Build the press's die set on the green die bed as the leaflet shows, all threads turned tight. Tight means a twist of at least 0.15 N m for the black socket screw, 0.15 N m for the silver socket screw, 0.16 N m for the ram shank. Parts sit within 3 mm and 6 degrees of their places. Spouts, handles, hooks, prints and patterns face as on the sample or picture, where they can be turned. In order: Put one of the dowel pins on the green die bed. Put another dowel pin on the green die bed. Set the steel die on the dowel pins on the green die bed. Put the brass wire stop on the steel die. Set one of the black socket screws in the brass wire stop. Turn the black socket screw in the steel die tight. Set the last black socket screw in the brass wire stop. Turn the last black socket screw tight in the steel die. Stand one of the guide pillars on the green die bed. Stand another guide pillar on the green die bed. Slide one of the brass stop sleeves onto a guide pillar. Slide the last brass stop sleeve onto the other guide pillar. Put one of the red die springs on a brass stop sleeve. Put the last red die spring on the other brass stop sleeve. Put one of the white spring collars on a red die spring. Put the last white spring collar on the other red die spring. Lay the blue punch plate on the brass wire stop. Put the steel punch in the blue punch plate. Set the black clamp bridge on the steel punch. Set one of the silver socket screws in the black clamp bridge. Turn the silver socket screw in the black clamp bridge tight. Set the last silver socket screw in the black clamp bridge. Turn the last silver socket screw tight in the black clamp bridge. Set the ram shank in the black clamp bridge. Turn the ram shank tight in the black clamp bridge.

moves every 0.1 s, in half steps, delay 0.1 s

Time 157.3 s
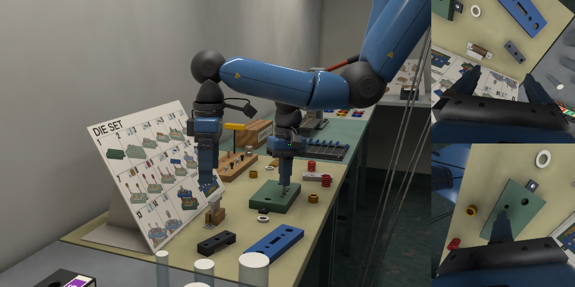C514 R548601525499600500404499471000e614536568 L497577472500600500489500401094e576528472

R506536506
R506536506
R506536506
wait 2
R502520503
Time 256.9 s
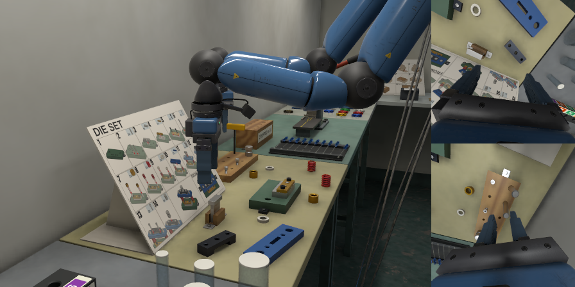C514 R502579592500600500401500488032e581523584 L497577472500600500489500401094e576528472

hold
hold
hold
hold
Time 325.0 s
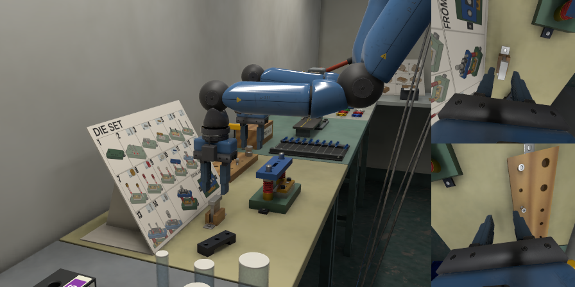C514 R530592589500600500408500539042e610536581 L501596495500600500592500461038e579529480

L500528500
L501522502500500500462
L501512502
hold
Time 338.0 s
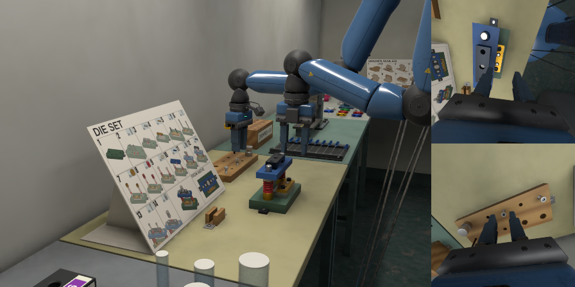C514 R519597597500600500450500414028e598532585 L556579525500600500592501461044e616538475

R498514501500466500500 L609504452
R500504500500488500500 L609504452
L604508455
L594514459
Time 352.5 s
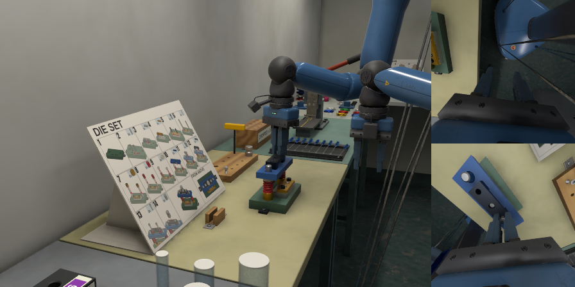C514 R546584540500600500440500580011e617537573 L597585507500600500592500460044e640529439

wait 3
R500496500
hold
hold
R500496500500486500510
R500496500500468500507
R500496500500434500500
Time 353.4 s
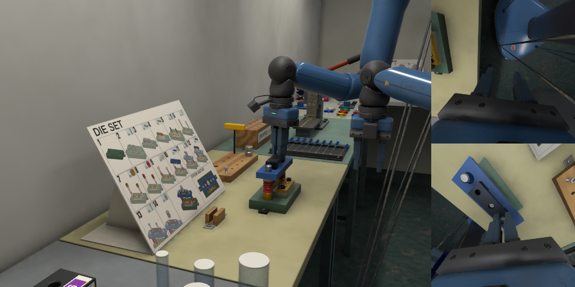C514 R546584540500600500438500578011e617537573 L597585507500600500592500460044e639530439

R500496500500402500500
R501500502500388500500
R501500502500384500500
R500500500500384500500
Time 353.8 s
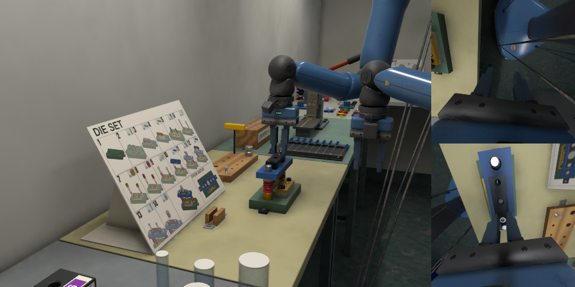C514 R545583540500600500403500523018e617537573 L597585507500600500592500460044e639529439

R502500499500386500500
R502500499500386500500
R500500500500384500500
R500500500500384500500
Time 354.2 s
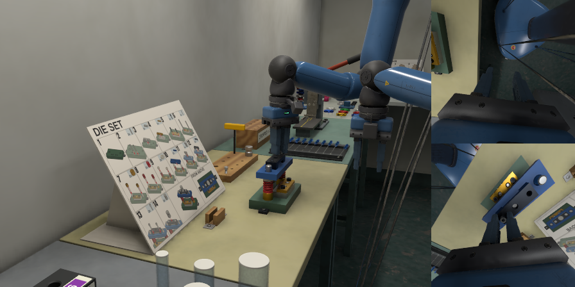C514 R546583540500600500420500440018e617537573 L597585507500600500592500460044e639529439

R500500500500384500500
R500500500500384500500
R500500500500386500500
R500500500500386500500
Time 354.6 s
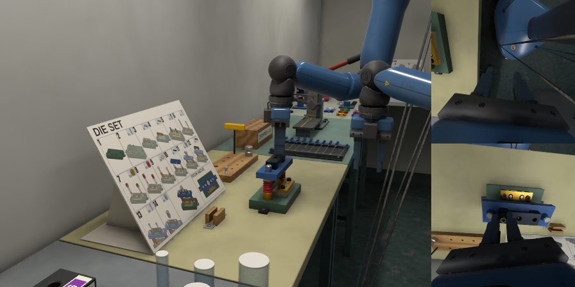C514 R546583540500600500497500400018e617537573 L597585507500600500592500460044e640529439

R501500502500384500500
R501498502501384502500
R500498500501386502500
R500500500502384499500
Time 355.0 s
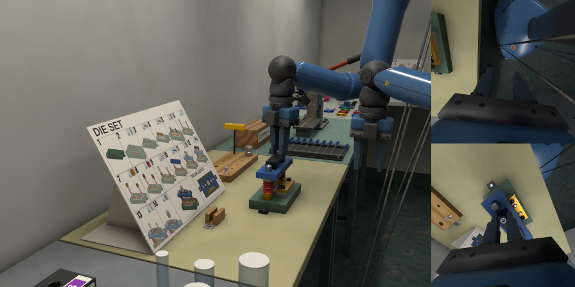C514 R546583540500600500576500435018e617537573 L597585507500600500592500460044e640529439

R500500500502384499500
R500500500500384500500
R500500500500386500500
R500500500500386500500
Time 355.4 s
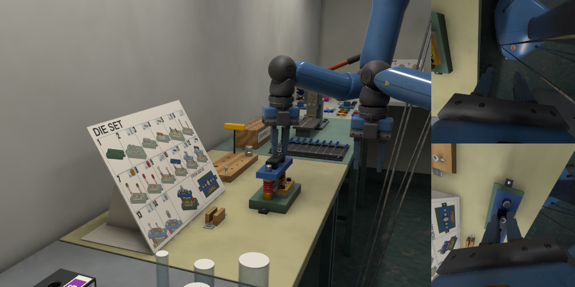C514 R546583540500600500598500518018e617537573 L597585507500600500592500460044e640529439

R500498500500384500500
R500498500500384500500
R500500500500394500482
R500500500500448500500
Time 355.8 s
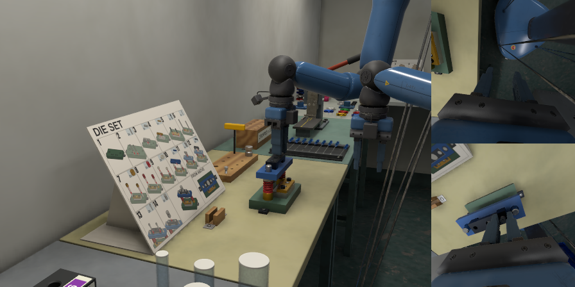C514 R546583540500600500549500587018e617537573 L597585507500600500592500460044e640529439

R500500500500510500500
R500500500500562500500
R500500500500598500500
R500500500500614500500
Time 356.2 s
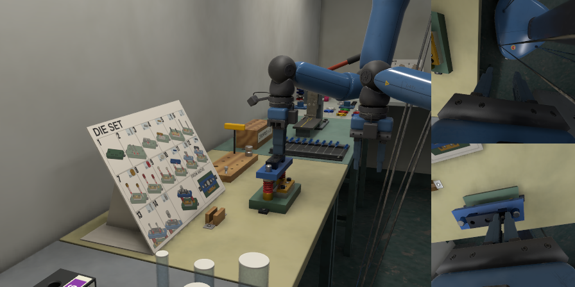C514 R545583540500600500547500588011e617537573 L597585507500600500592500460044e640529439

R500500500500616500500
R500498500500616500500
R500498500500614500500
R500498500500614500500
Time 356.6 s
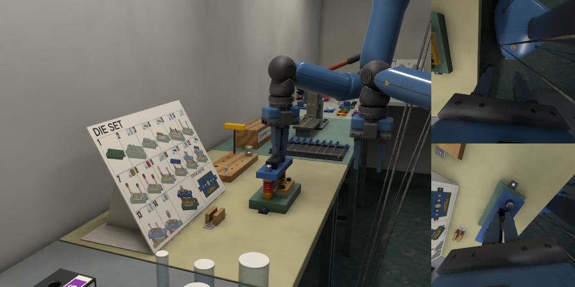C514 R545583540500600500598500520011e617537573 L597585507500600500592500460044e640530439

R500498500500616500500
R500498500500616500500
R500498500500616500500
R500498500500616500500
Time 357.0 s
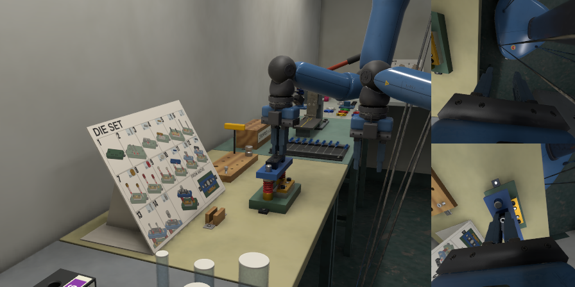C514 R546583540500600500577500437011e617537573 L597585507500600500592500460044e640529439

R500498500500614500500
R500498500500616500500
R500498500500616500500
R500498500500614500500
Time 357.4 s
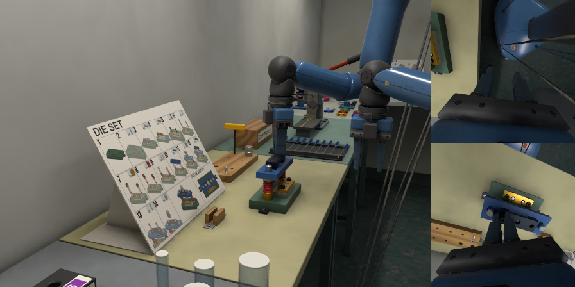C514 R545583540500600500499500400011e617537573 L597585507500600500592500460044e639529439

R501498502500614500500
R501498502500616500500
R501498502500616500500
R501498502500616500500
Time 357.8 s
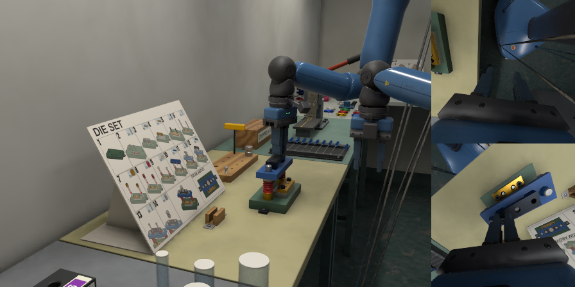C514 R545583540500600500422500437011e617537573 L597585507500600500592500460044e640529439

R501498502500616500500
R501498502500616500500
R500498500500616500500
R500498500500614500500
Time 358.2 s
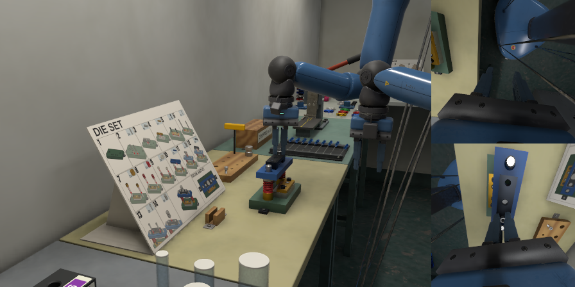C514 R545583540500600500402500521011e617537573 L597585507500600500592500460044e640529439

R501498502500606500500
R501498502500566500500
R501498502500524500500
hold
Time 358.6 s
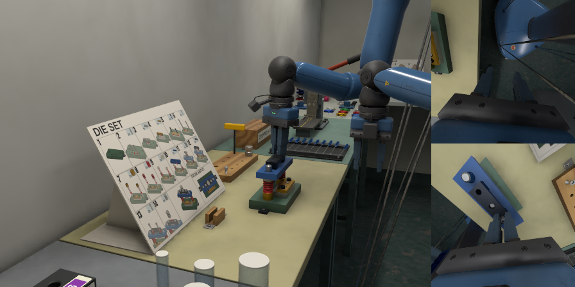C514 R545583540500600500440500580011e617537573 L597585507500600500592500460044e640529439

hold
R500498500500486500510
R500498500500466500507
R500498500500432500500
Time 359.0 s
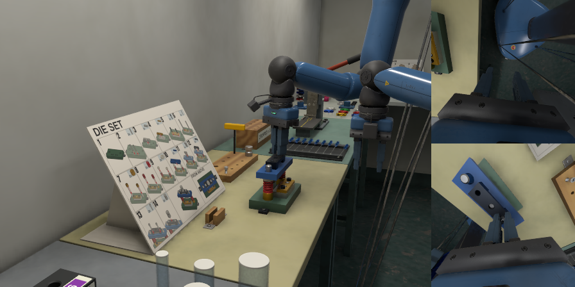C514 R545583540500600500439500579011e617537573 L597585507500600500592500460044e640529439

R501498502500402500500
R502498499500388500500
R502500499500384500500
R500500500500384500500
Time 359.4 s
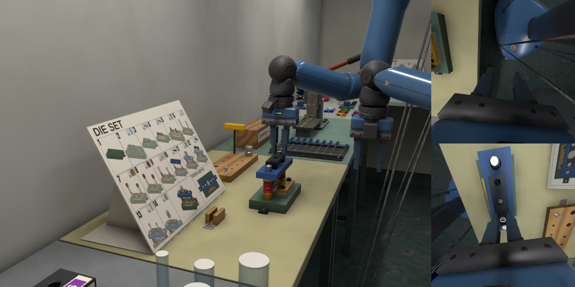C514 R546583540500600500403500524018e617537573 L597585507500600500592500460044e640529439

R500500500500384500500
R500500500500384500500
R500500500500386500500
R500498500500386500500
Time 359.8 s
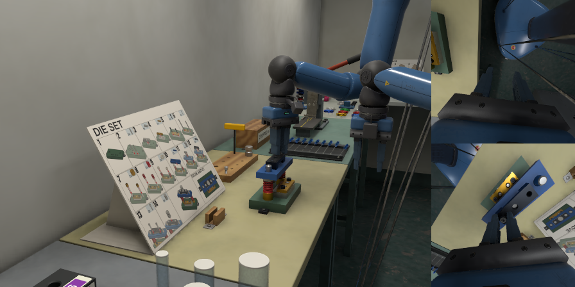C514 R546583540500600500421500439018e617537573 L597585507500600500592500460044e639529439

R500498500501384502500
R500500500501384502500
R501500502502384499500
R501500502502386499500
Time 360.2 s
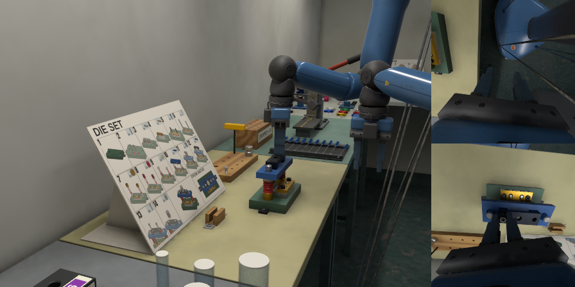C514 R545583540499600500497500400018e617537573 L597585507500600500592500460044e639529439

R500500500500386500500
R500500500500384500500
R500500500500384500500
R500500500500386500500
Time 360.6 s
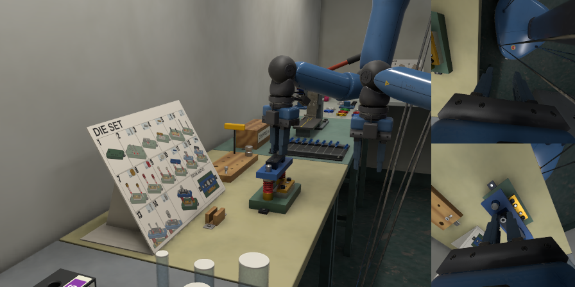C514 R545583540500600500576500435018e617537573 L597585507500600500592500460044e640529439

R500498500500386500500
R500498500500384500500
R500500500500384500500
R500500500500384500500
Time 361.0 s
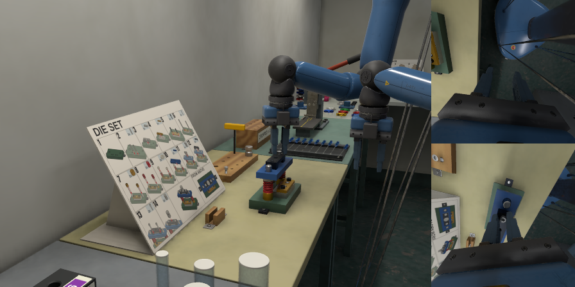C514 R545583540500600500598500517018e617537573 L597585507500600500592500460044e640529439

R500500500500386500500
R500500500500386500500
R500498500500394500482
R500498500500446500500
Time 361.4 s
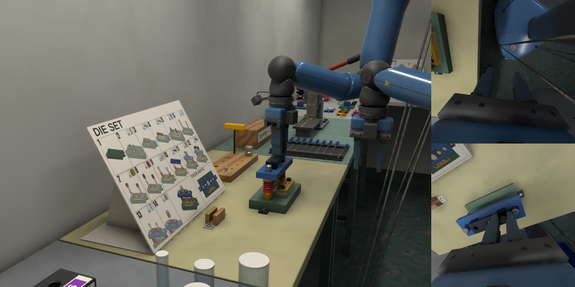C514 R545583540500600500549500587018e617537573 L597585507500600500592500460044e639529439

R500500500501508502500
R500500500501564502500
R502500499500600500500
R502500499500612500500
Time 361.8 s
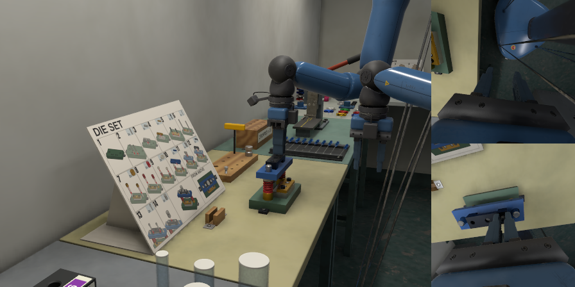C514 R545583540500600500547500588011e617537573 L597585507500600500592500460044e640529439

R502500499498614501500
R500500500498616501500
R500498500500616500500
R500498500500616500500
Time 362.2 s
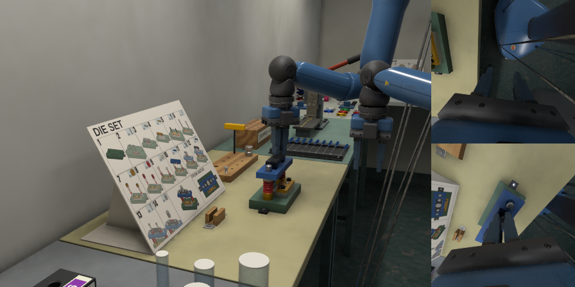C514 R545583540500600500598500520011e617537573 L597585507500600500592500460044e639529439

R500498500500616500500
R500498500500614500500
R500498500500614500500
R500498500500616500500
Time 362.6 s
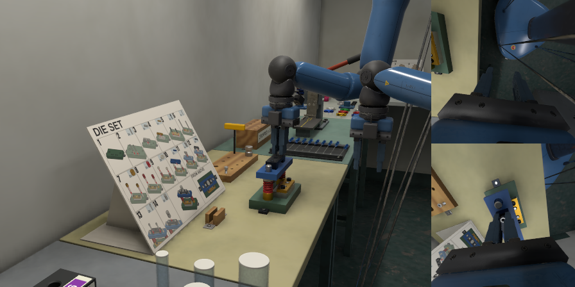C514 R546583540500600500578500437011e617537573 L597585507500600500592500460044e640530439

R500498500500616500500
R500498500498616501500
R500498500498614501500
R500498500500614500500
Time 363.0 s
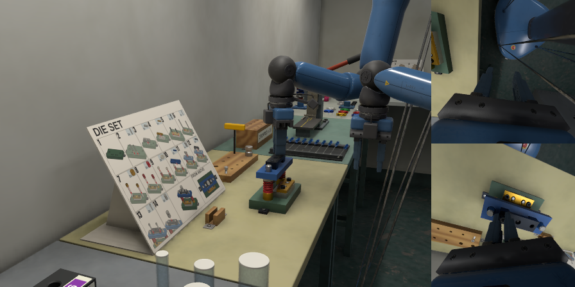C514 R546583540500600500500500400011e617537573 L597585507500600500592500460044e640529439

R500498500500616500500
R500498500500616500500
R500498500500616500500
R500498500500616500500
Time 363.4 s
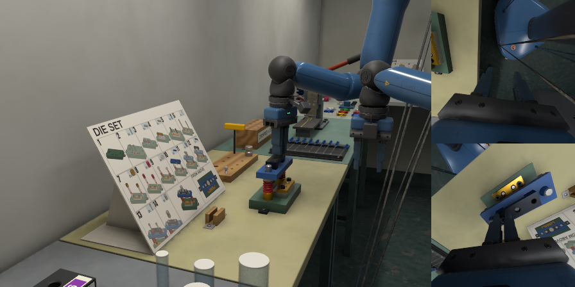C514 R546583540500600500422500437011e617537573 L597585507500600500592500460044e640529439

R500498500500614500500
R501498502500616500500
R501498502500616500500
R501498502500614500500
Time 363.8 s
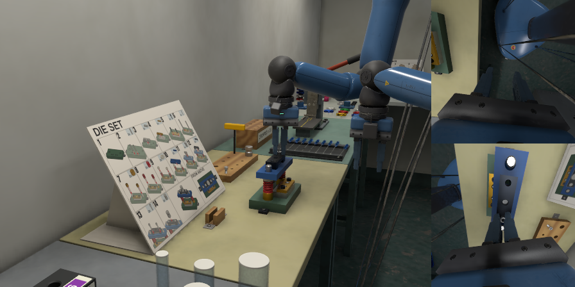C514 R545583540500600500402500521011e617537573 L597585507500600500592500460044e640529439

R501498502500606500500
R501498502500566500500
R501498502500524500500
hold
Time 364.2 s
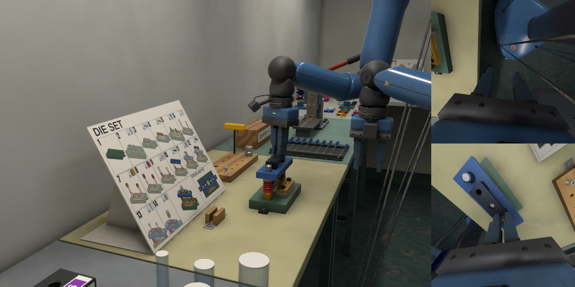C514 R545583540500600500440500580011e617537573 L597585507500600500592500460044e640529439

hold
R501498502500486500510
R501498502500466500507
R501498502500432500500
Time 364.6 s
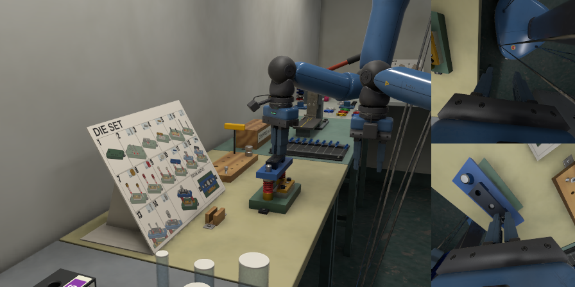C514 R545583540500600500439500579011e617537573 L597585507500600500592500460044e640529439

R501498502500400500500
R501498502500386500500
R501498502500382500500
R501498502500382500500
